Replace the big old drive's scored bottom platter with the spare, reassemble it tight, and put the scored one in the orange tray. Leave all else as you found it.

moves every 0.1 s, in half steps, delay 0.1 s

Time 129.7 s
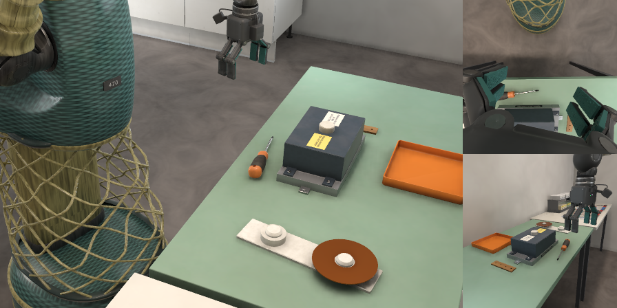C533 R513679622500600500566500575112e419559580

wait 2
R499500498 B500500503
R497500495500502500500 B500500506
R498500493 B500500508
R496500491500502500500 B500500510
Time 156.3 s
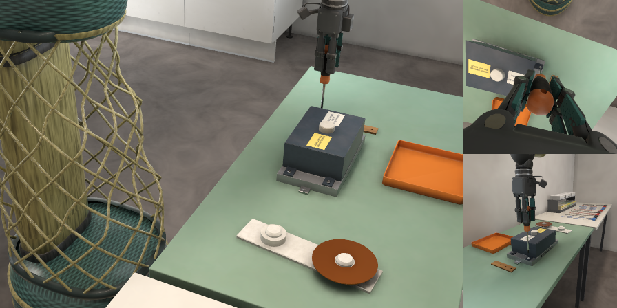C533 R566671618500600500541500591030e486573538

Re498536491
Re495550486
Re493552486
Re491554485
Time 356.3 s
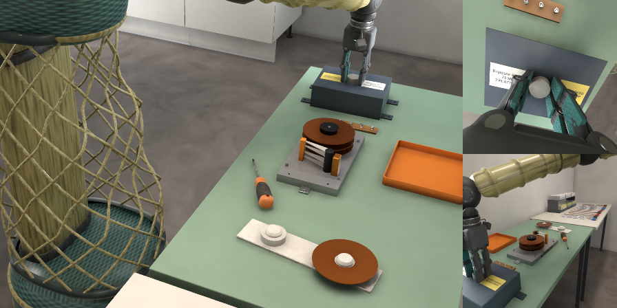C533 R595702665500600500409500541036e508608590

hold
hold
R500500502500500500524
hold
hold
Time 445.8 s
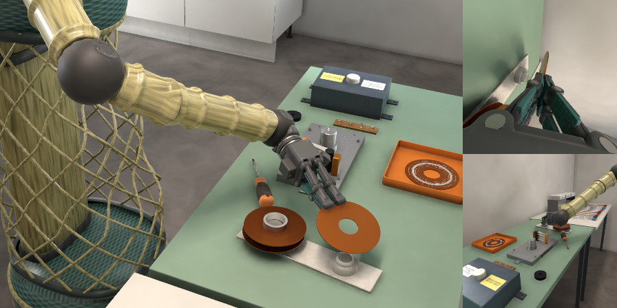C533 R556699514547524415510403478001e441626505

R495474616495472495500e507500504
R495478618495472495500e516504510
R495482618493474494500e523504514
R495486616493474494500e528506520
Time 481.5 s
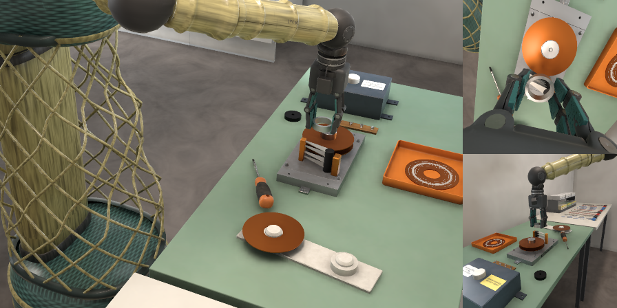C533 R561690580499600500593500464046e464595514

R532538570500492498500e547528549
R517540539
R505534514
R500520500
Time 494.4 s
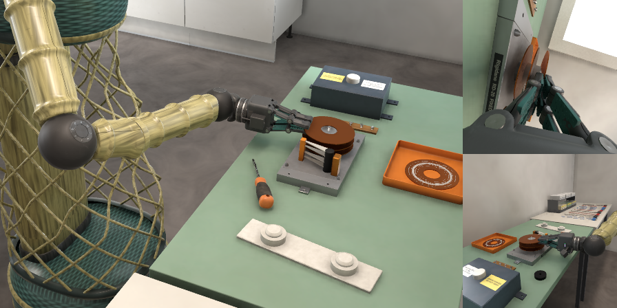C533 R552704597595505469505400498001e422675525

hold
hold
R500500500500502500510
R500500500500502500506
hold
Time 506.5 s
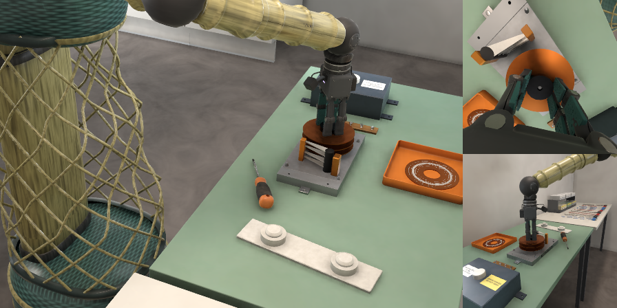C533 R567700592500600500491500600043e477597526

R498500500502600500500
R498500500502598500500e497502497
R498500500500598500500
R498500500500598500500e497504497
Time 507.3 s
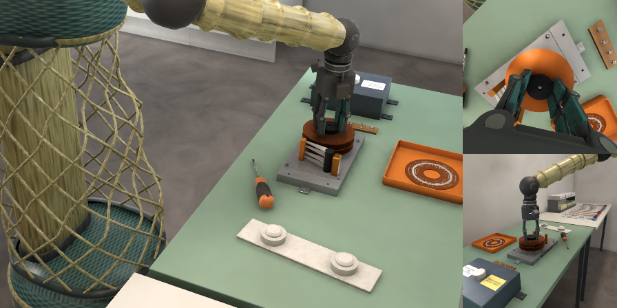C533 R567700592500600500599500515043e477598526

R498500500500598500500e497506497
R498500500500572500500
R498500500500534500513
hold
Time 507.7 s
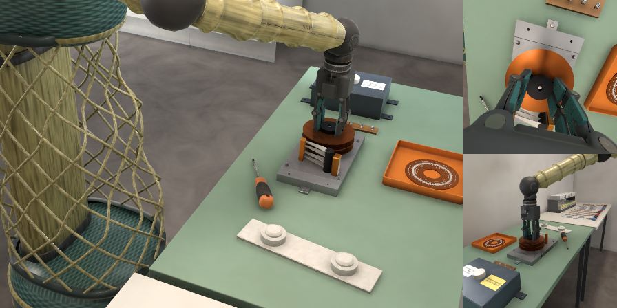C533 R567700592500600500587500451043e476599526

hold
hold
hold
R502500500500472500500e500502500
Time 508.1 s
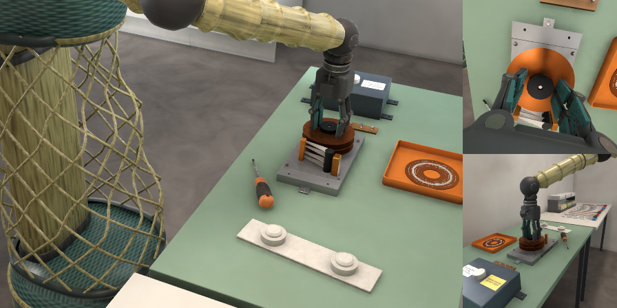C533 R567701592500600500585500447056e476598526

R502500500500432500500e500502500
R500498500500408500500e500498500
R500498500500402500500e500498500
R500500502500400500500e500500500
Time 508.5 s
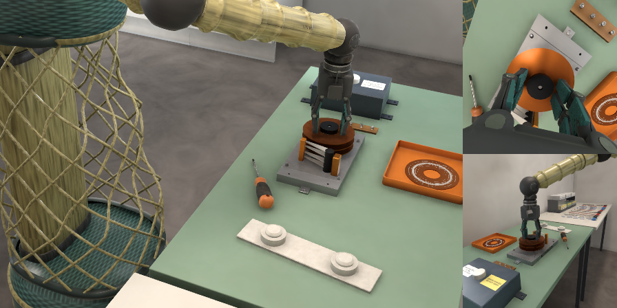C533 R567700592500600500600500497056e476598526

R500500502498400500500e503500503
R500498500498402500500
R500500500500400500500e500498500
R500500502500400500500e500506500
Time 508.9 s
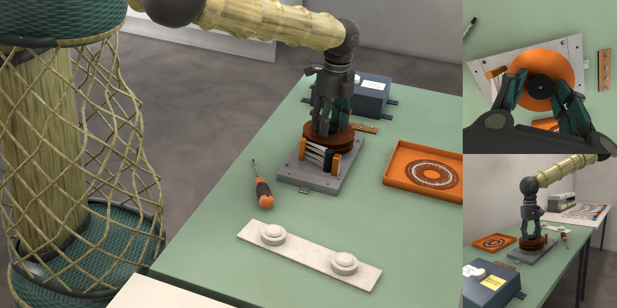C533 R567700592500600500575500566056e477597526

R500500500500400500500
R500500500500400500500e500498500
R500500502500402500500e500504500
R500500502500402500500e500504500
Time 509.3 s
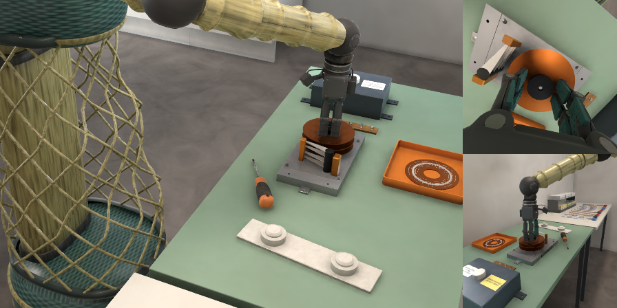C533 R567701592500600500508500600056e477598526

R500498500500400500500
R500500500500400500500e500498500
R500500502500402500500e498502500
R498500500500400500500e500502500
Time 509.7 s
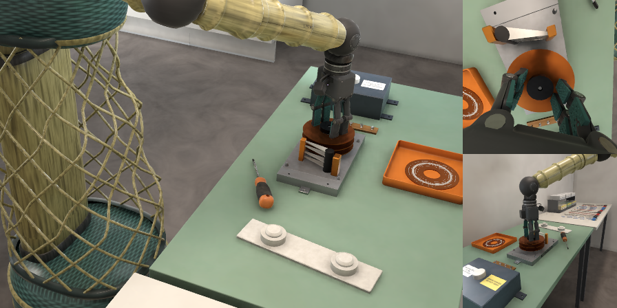C533 R567701592500600500438500578056e477597526

R500498500500400498500e502498500
R500500502500400498500e502502500
R500498500498402500500e500498500
R500500500498428500500
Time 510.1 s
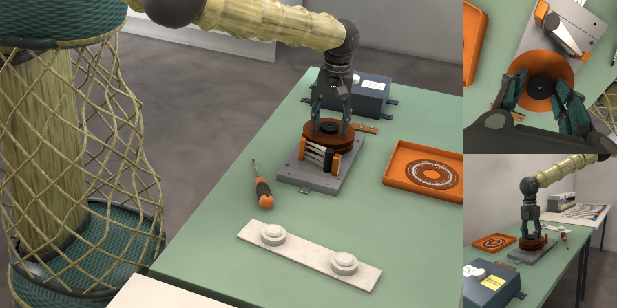C533 R567700592500600500401500514056e477598526

R500500502500466500500
hold
hold
R500500500500494500500
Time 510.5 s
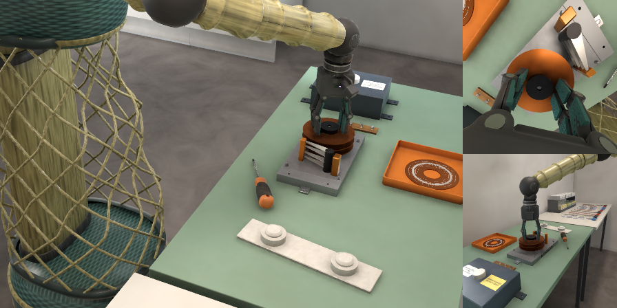C533 R567701592500600500401500490056e477597526

R500500500500460500500e500504500
R500498500500422500500
R500500500500404500500e500502500
R500500500500400500500
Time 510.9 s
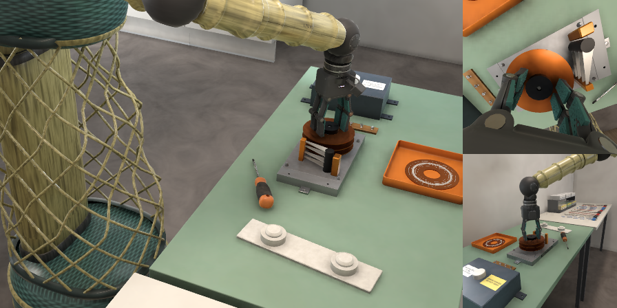C533 R567700592500600500412500452056e477597526

R500500500500400500500e500504500
R500498502500400498500
R498500501500400498500e497500497
R500498500500408500500
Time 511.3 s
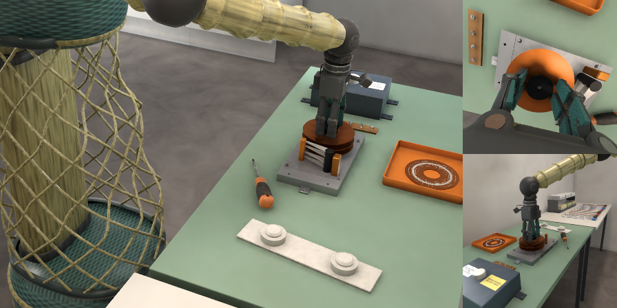C533 R567701592500600500469500405056e477597526

R500500500500442500500e503502503
R500502502500480500480
R500500500
hold
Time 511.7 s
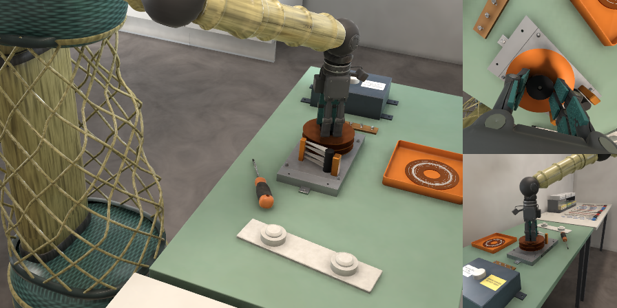C533 R567701592500600500504500400045e477597526

hold
hold
hold
R500498500500542500500e500500500
R500498500500584500500e500502500
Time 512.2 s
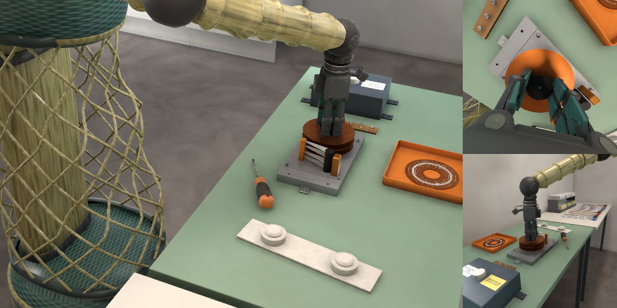C533 R567701592500600500504500400044e477597526

R500498500500598500500e500502500
R500498500500600500500e500500500
R500498500500600500500e500500500
R500498500500600500500
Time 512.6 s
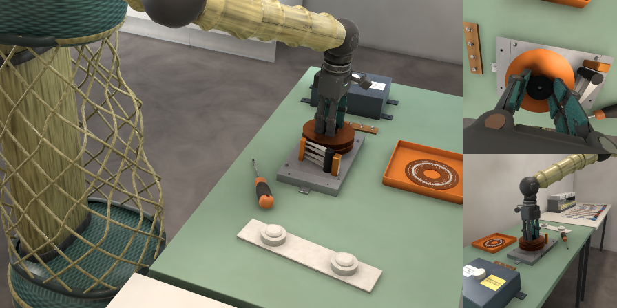C533 R567701592500600500440500420044e477597526

R500498500500600500500e500498500
R500498500500600500500e497504497
R500498500500600500500
R500498500500600500500e500500500
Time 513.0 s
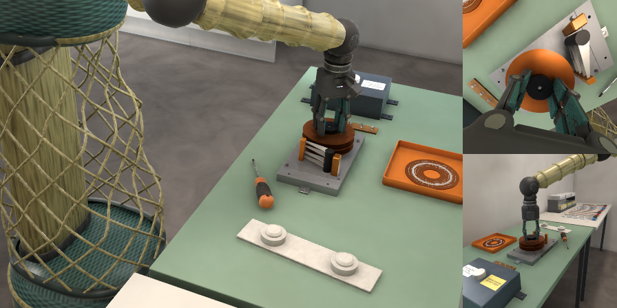C533 R567701592500600500401500484044e477598526

R500498500500600500490
R498498500500600500500e497506497
R498498500500600500500
R498498500500600500500e497502497
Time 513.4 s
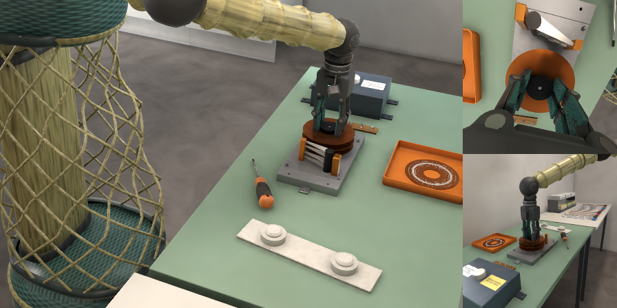C533 R567701592500600500417500556043e477598526

R500498500500600500500
R500498500500600500500e500500500
R500498500500600500500
R500498500502600500500e499502498
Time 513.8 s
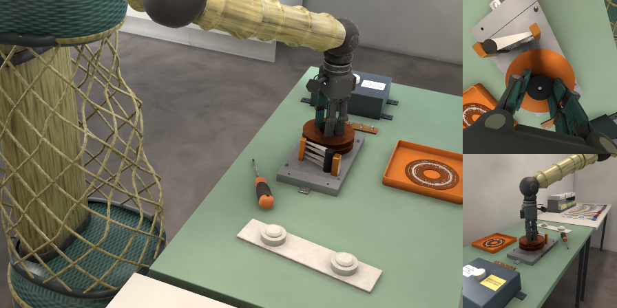C533 R567701592500600500478500598043e477598526

R500498500502598500500e497506497
R498498500500598500500e497504497
R498498500500600500500
R498498500500600500500e497502497
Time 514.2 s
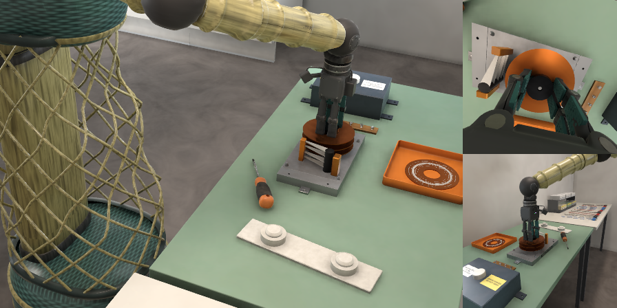C533 R567701592500600500551500586043e477598526

R498498500500600500500
R498498500502600500500e499500498
R498498500502600500500e499504498
R498498500500600500500e497506497
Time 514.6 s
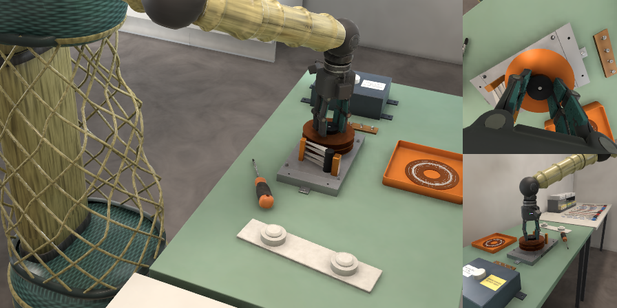C533 R567701592500600500596500527043e477598526

R498498500500600500500
R498498500500592500500e500500500
R498498500500558500500
R498498500500520500513
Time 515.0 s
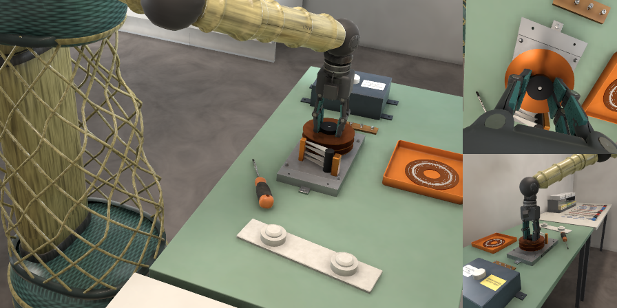C533 R567701592500600500590500456043e477599526

hold
hold
hold
R502500500500492500500
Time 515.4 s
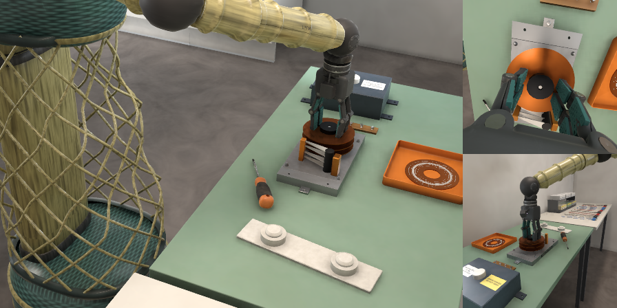C533 R567701592500600500585500448056e476599526

R500500500500458500500e500500500
R500500502500422500500e500500500
R500500502500404500500e500500500
R500500500498400500500e500498500
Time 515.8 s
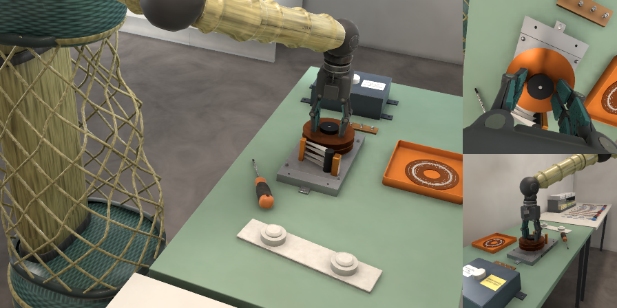C533 R567701592500600500597500476056e476599526

R500500500498400500500
R500500502500400500500e503498503
R502498500500400500500e500504500
R500500500500400500500
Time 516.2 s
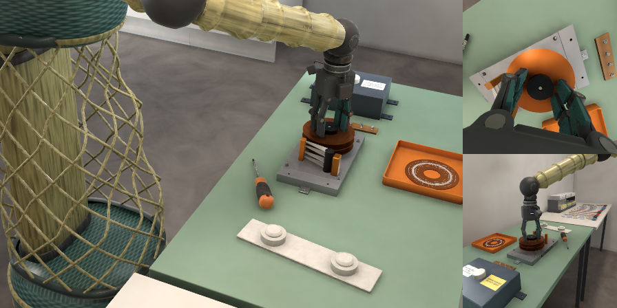C533 R567701592500600500587500550056e477598526

R500498500500402500500e500498500
R500498502500402500500e500504500
R500500502500400500500e500502500
R500500500500400500500e500498500
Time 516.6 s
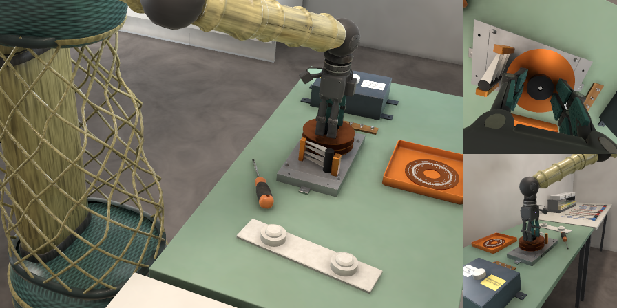C533 R567701592500600500529500596056e477598526

R500500500500400500500e500498500
R500500500500400500500e498500500
R500500502498400500500
R500500502499400498500e500498500
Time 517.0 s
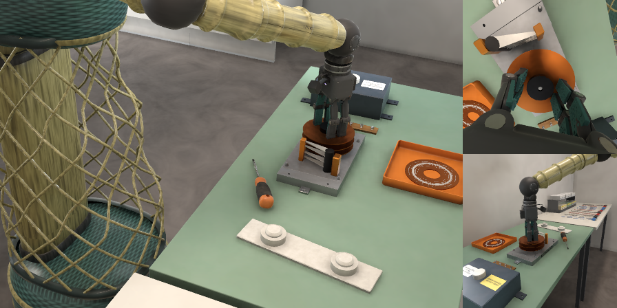C533 R567701592499600500455499589056e477598526

R500500502500400500500
R499500498500402500500e499502498
R500498500500402500500e497502497
R498500501500406500500
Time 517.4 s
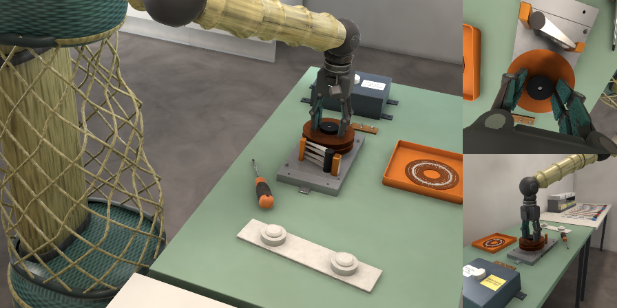C533 R567701592500600500406500535056e477597526

R502496500500442500500e500498500
R500500500500480500500
hold
hold
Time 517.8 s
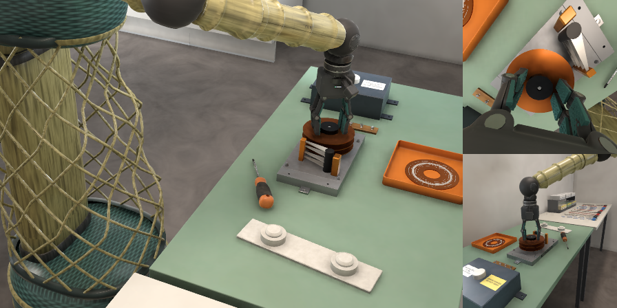C533 R567701592500600500400500490056e477598526

R500500502500460500500
R500500502500416500500e503498503
R500500502500402500500e500504500
R500500500500400500500
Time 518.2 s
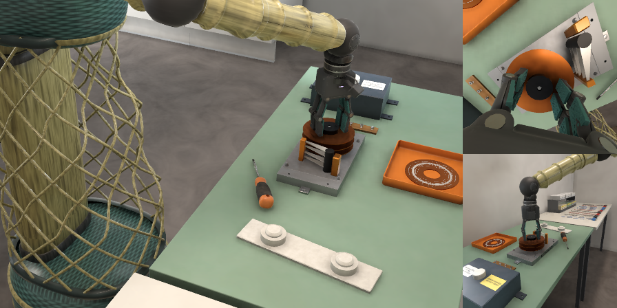C533 R567701592500600500408500460056e477597526

R500500500500400498500e500500500
R500498500500400498500e497502497
R498500500498402500500e500502500
R500500500498408500500
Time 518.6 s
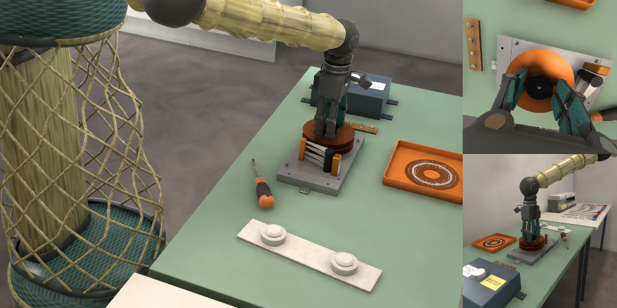C533 R567701592500600500460500408056e477597526

R500500502500442500500
R500498502500480500480
hold
hold
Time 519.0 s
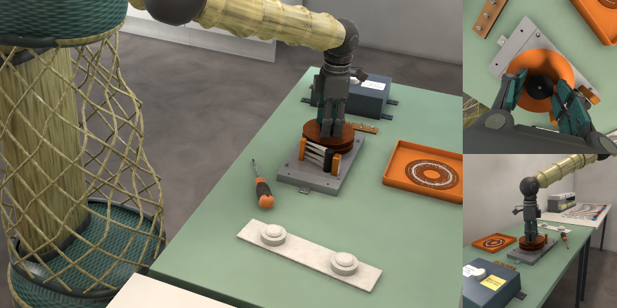C533 R567701592500600500504500400053e477596526

hold
hold
hold
R502500500500542500500e500508500
R502500500500584500500e500508500
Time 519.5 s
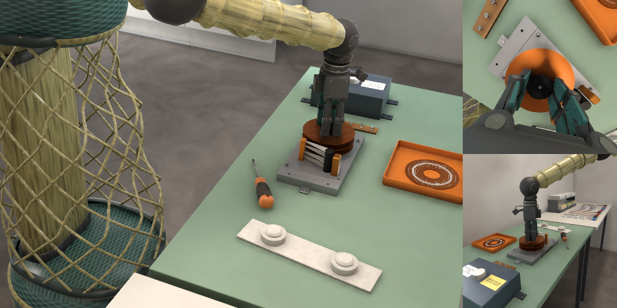C533 R567701592500600500504500400045e477596526

R502500499500598500500e500504500
R502500499500600500500e500502500
R500500498500600500500
R500500498500602500500e500500500
